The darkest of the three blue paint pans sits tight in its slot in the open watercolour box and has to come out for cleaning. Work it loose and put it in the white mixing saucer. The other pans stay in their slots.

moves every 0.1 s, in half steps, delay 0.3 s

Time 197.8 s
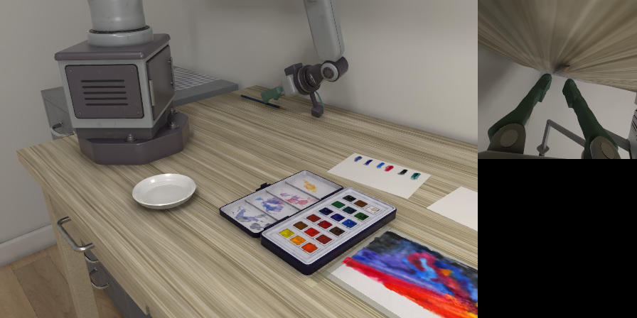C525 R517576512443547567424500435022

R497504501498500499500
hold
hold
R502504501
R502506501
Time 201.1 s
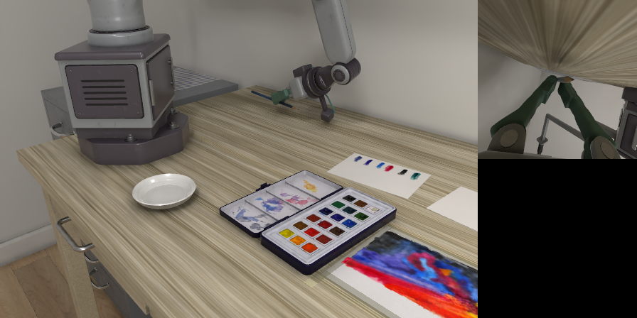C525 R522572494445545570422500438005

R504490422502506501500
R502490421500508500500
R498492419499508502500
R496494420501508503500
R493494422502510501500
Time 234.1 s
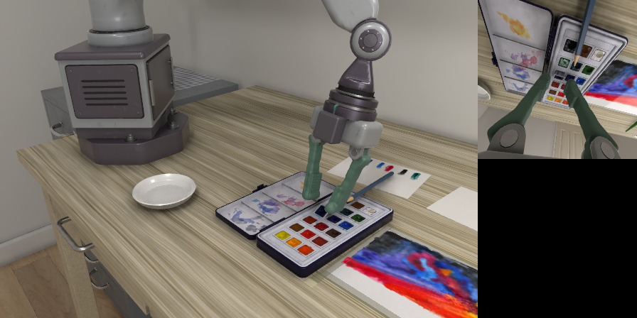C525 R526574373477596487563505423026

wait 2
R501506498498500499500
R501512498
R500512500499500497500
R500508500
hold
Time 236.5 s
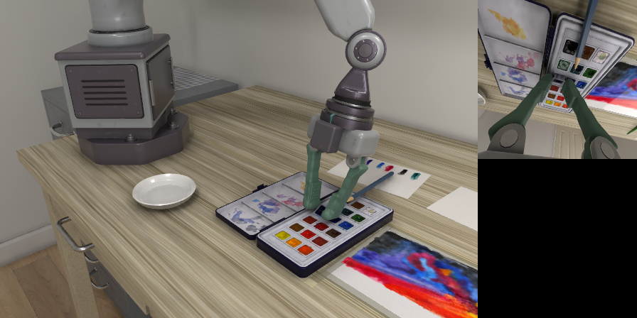C525 R526576372478597487563504423019

R492472499
R488472502
R493482501
hold
hold
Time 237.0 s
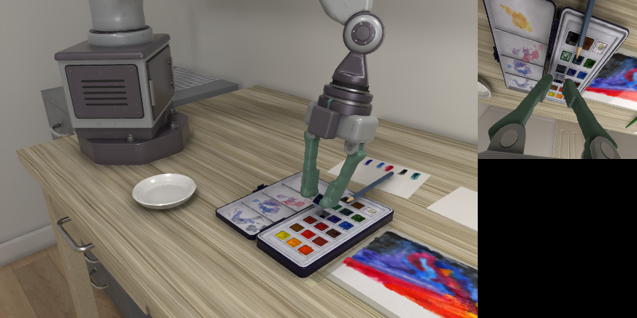C525 R525570372478597487563503423019

R477496508498502506500
R452492517494506510500
R429488525491508516500
R414488532490510520500
R406488535489510521500
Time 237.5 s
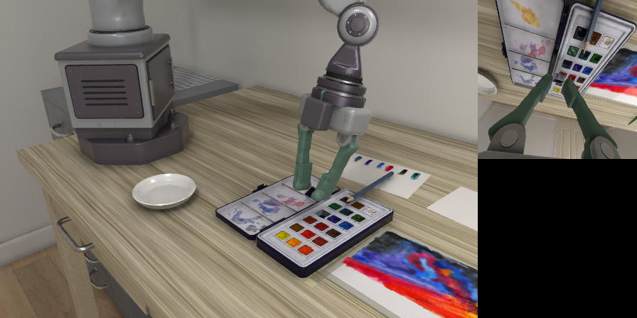C525 R521568373476596486562504422019

R404490534489510521500
R404496534489510521500
R404500534489510521500
R404504534489510521500
R406508535489512521500
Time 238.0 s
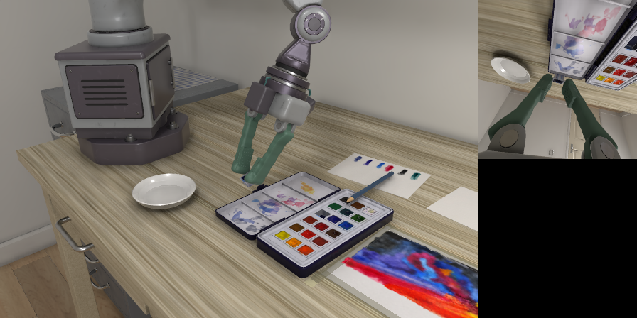C525 R495566382457588479553506416019

R414510532490510520500
R424510527491508518500
R439510523492508514500
R456508517494506510500
R477504510
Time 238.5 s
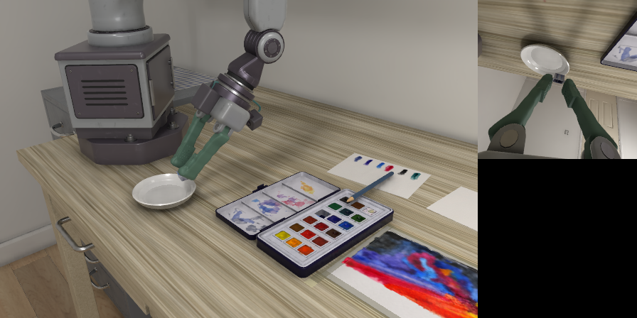C525 R471568391440576475545506411019

hold
hold
hold
R502516501
R504534502
R503534503
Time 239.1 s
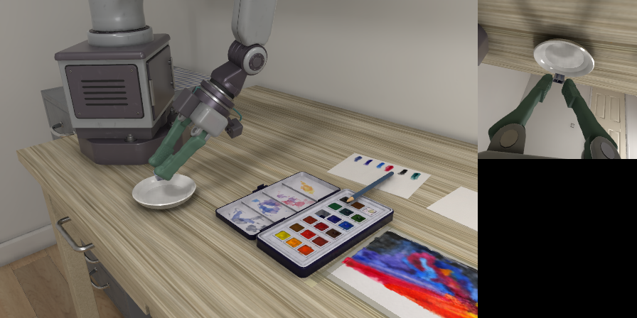C525 R465569393436573475542506410019

R501524503
R502516501500500500500
R500510500
R500504500
hold
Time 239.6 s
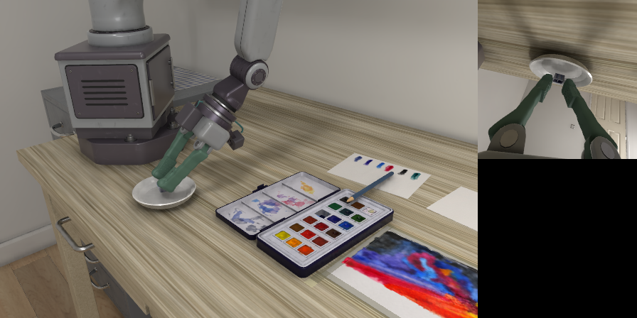C525 R465576394436572475542506410019

hold
R500504500
R500508500
R500508500
R500506500
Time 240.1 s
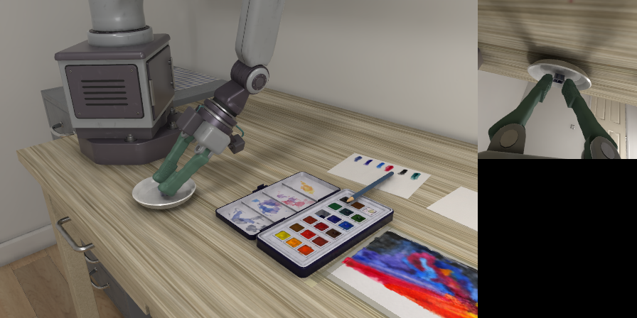C525 R466577394436572475542506409019

hold
hold
R500504500500500500510
R500504500500500500509
hold
hold
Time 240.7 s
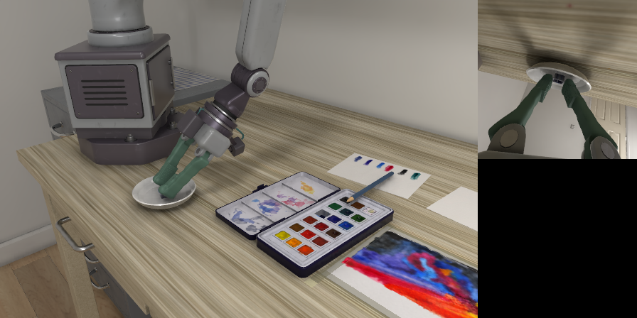C525 R465578394436572475542506409019

hold
hold
R512466503496508498494
R522434505492516499500
R519438506490524498500
R510458506486530498500
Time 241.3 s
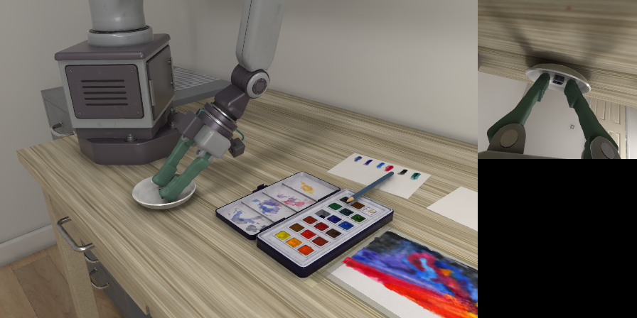C525 R466576394435572475540505409022

R506472507486536498500
R505480509486536498500
R507486509486536498500
R506488511486538498500
R510488513487538499500
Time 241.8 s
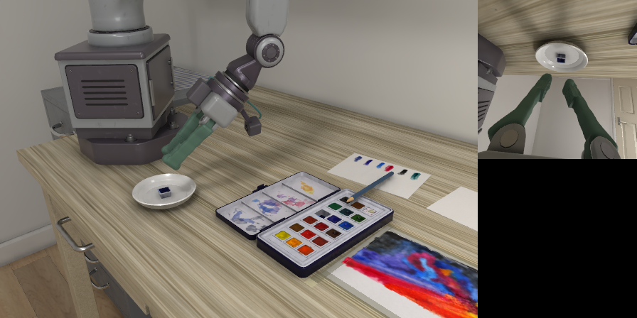C525 R470565395432571484516494402022

R512490513489536500500
R514494514490536498500
R515496515491538496500
R517496516491538496500
R519496517490538498500
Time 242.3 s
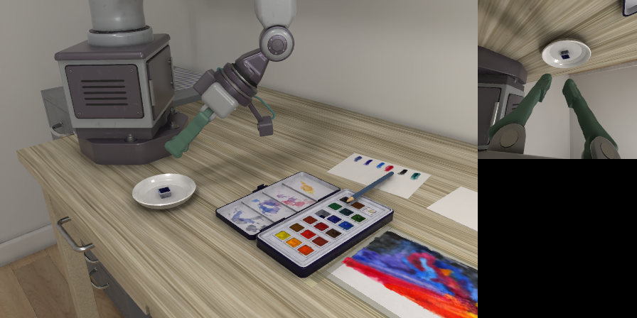C525 R472562399430572502479482404022

R523498518492538499500
R527500518494538498500
R530500517495538496500
R533500516495540496500
R535502514497540497500
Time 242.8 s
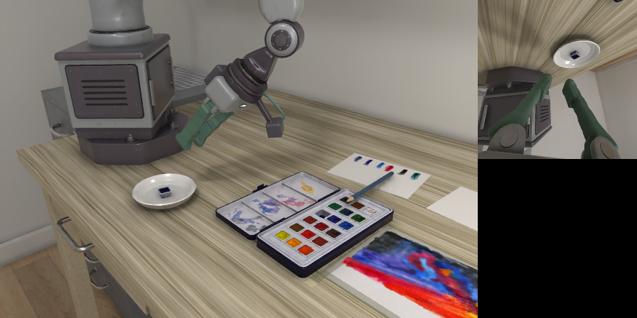C525 R478561404436574520447476419022

R537504515499538497500
R542504513500538496500
R545504512500538496500
R548506509500538494500
R551508508500540494500
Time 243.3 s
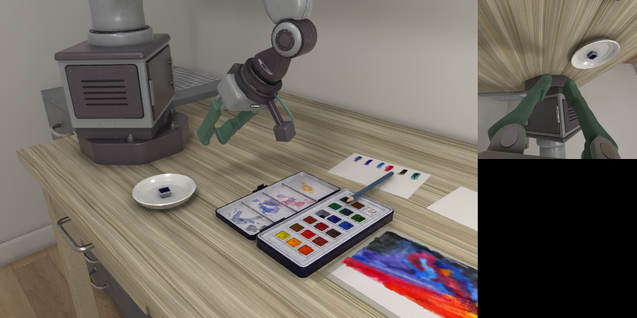C525 R487561408448577537423476441022

R554508505500540494500
R557508504503538493500
R558508500503538493500
R562508497505538493500
R562510495506538492500
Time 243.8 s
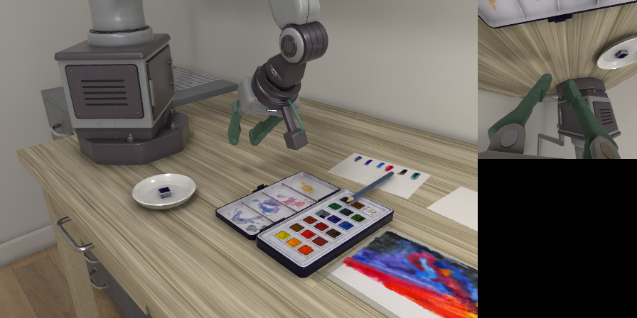C525 R501563410468579553406481472022

R564510492506538492500
R565510488506538490500
R566510486506538490500
R566512482506538490500
R567510480506538490500
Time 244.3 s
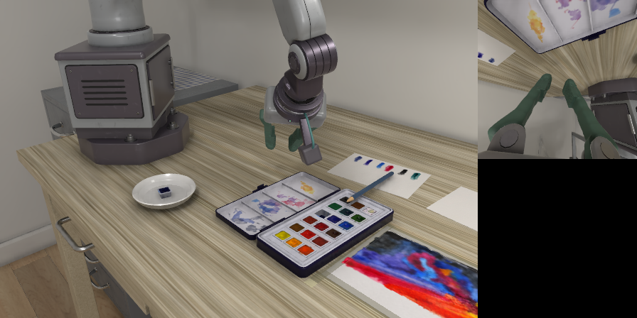C525 R519565408497576565401489509022

R566510475506538490500
R565510473507536488500
R562510469509536489500
R561508467509536489500
R561508462510538487500
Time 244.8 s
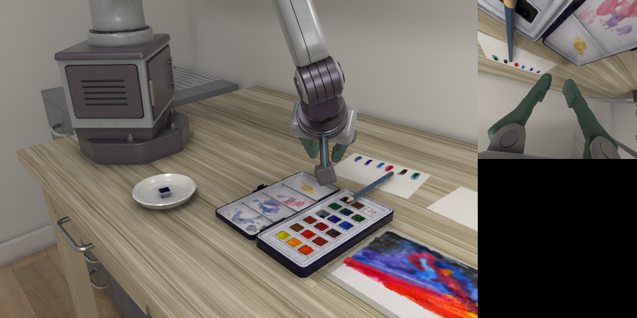C525 R537568402527571566409496542022

R555506462510534487500
R531504476506522492500
R512500492
hold
R500500500
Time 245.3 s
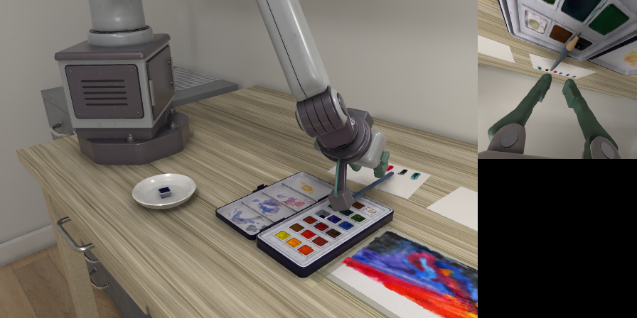C525 R551570394552561560425500566022

R499504502500500500495
R500520500
R503534499
R503532499
R502520501
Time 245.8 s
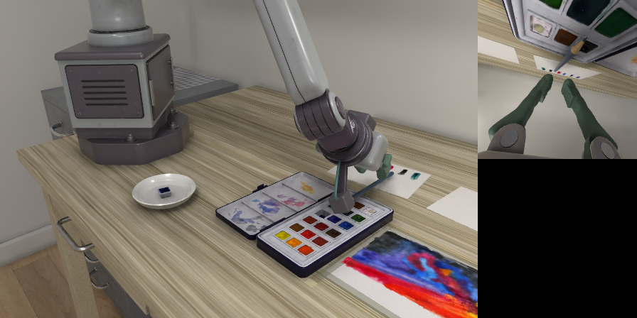C525 R551570394553561559425500566017

hold
hold
R500500500
hold
R500500500500500500490
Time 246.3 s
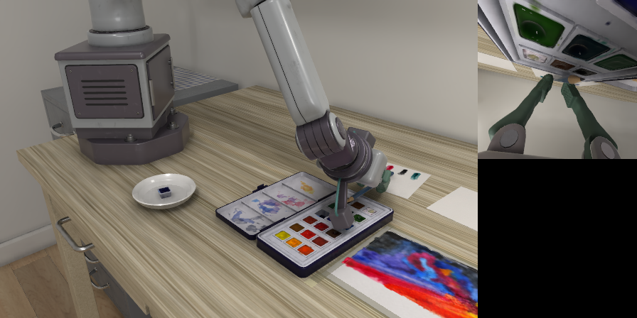C525 R552576394553561559425500566017

hold
hold
hold
hold
hold
R498502499500500500509
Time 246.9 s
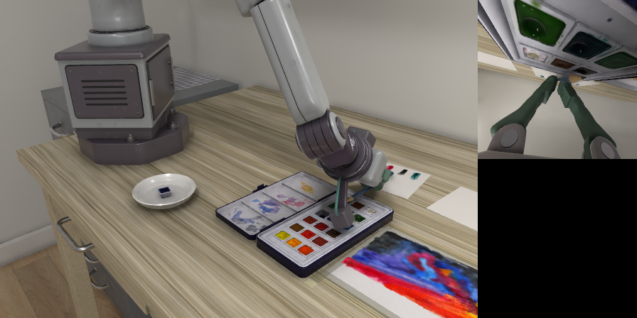C525 R552576394553561559425500566003

hold
R500502500
hold
R500502500
R501506498
R501506498
hold
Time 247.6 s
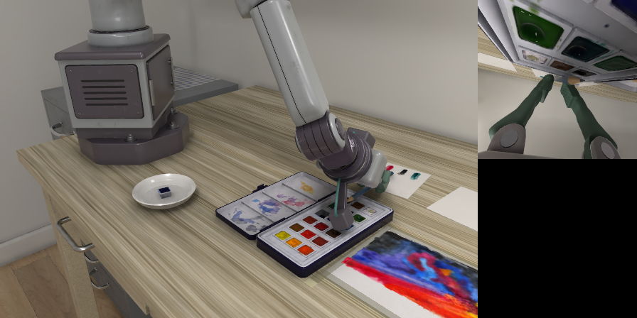C525 R552576394553561559425500566015

hold
R500500500500500500492
hold
hold
R500502500499500502497
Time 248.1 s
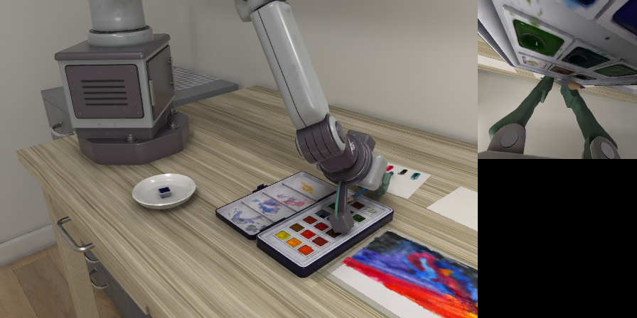C525 R552577393553561559425500566013

hold
hold
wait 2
R500478504
R501458509
R500466504
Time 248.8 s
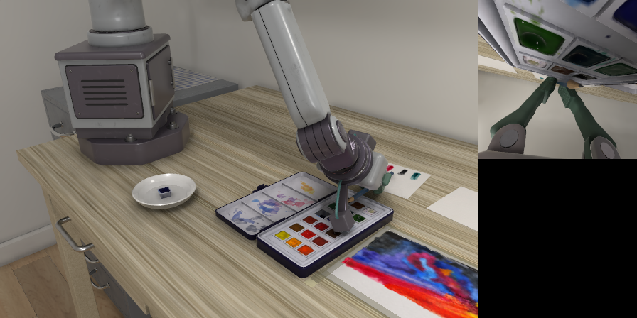C525 R552577393552561559425500566006

R499488502
hold
hold
R498494527501484498500
R493488553502470496500
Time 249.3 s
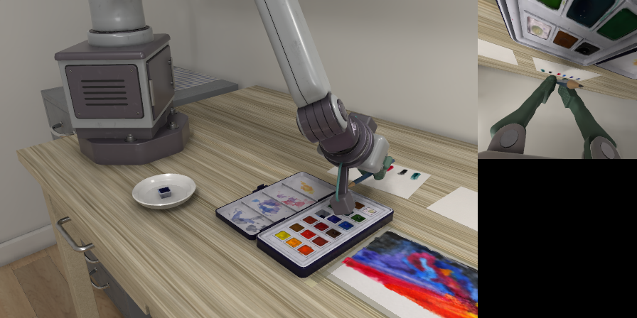C525 R552571394552562559425500566006

R489486563502462496500
R485488563502462496500
R484490560502462496500
R482492560503462497500
R478492558503462499500
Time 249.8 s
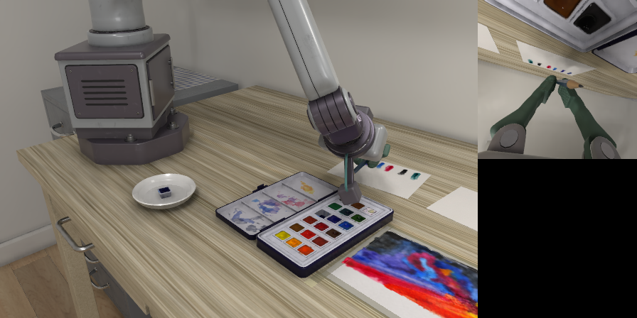C525 R550569403542560568415501552006

R475494555504464500500
R474498552504464500500
R474500554504462500500
R474502554504462500500
R474502554506464500500
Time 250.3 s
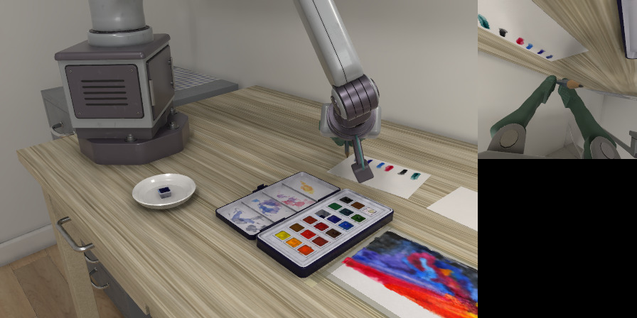C525 R544567420515558580401502517006

R473504556506464502500
R472504562506464502500
R475506572506464502500
R477506582507464503500
R480506591507466503500
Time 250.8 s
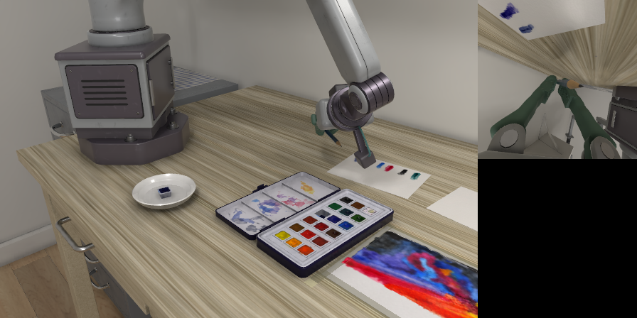C525 R537568435486554583402501482006

R480506596506470502500
R479508598505474504500
R480508598503478503500
R480506598504482502500
R478506597504484502500
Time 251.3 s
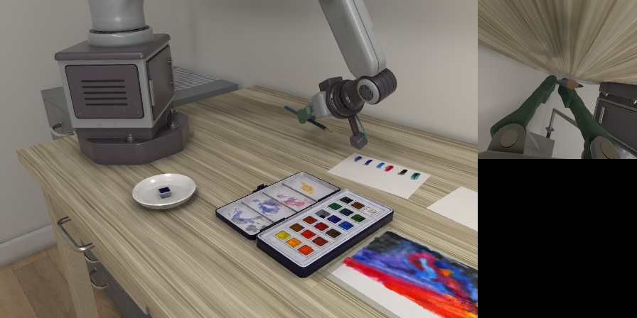C525 R532570456462550578411501455006

R474508595501486503500
R469508596501488503500
R466508594500490500500
R464510593500492500500
R464512593498494499500
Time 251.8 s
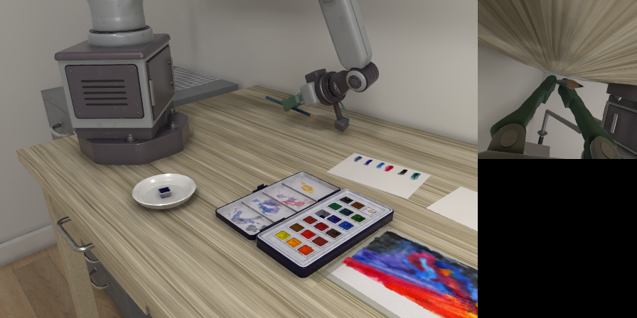C525 R526572483447547571420500440006

R464514589497498497500
R470512572
R479510552499500497500
R485512531
R489514517
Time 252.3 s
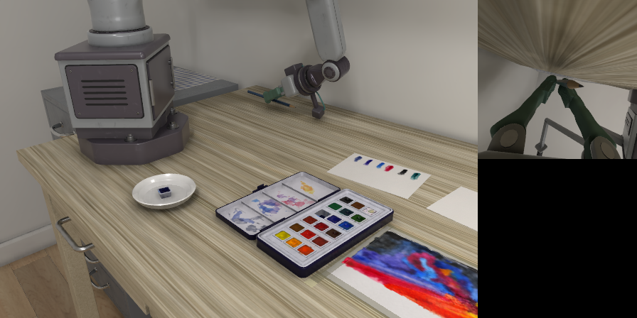C525 R515575510442548566424500435006

R493514508
R497510503
hold
hold
hold
